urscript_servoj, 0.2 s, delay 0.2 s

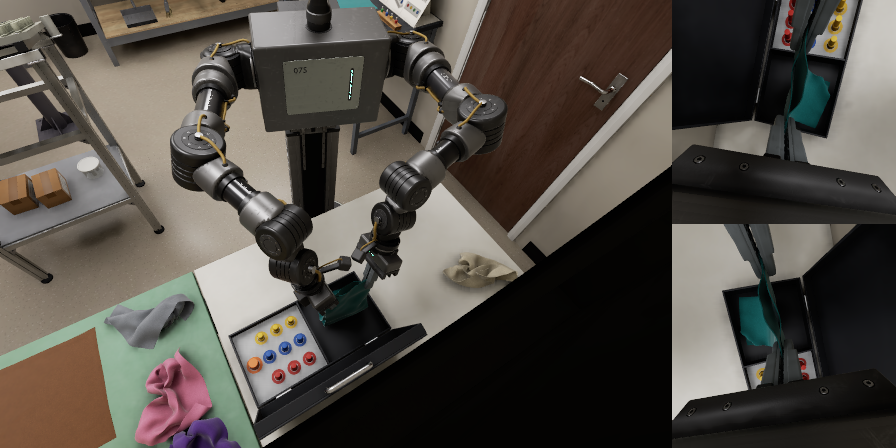R joints 99 12 -106 60 -61 24 35, 677 -79 1037, 9 36 -93, 93 31 21, 3. L joints 100 9 -104 79 -62 1 89, 642 24 1035, 29 -23 -93, -93 -31 -21, 3. Torso joints 788. Base. Camera 961 -159 1835, -53 14 -84, 20 98 5
servoj([1.7279, 0.2023, -1.8515, 1.0453, -1.0656, 0.4125, 0.6028]) # right
rq_move(249) # right
servoj([1.7523, 0.1586, -1.8129, 1.3838, -1.0745, 0.0089, 1.5459]) # left
rq_move(249) # left
set_torso([0.788])
set_base([0.000, 0.000, 0.0000])

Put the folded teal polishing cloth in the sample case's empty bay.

servoj([1.6665, 0.1692, -1.8680, 0.9571, -0.9720, 0.3710, 0.5527]) # right
rq_move(253) # right
servoj([1.7029, 0.1518, -1.8544, 1.3168, -1.0088, -0.0594, 1.4700]) # left
rq_move(255) # left
set_base([0.000, 0.000, 0.0001])
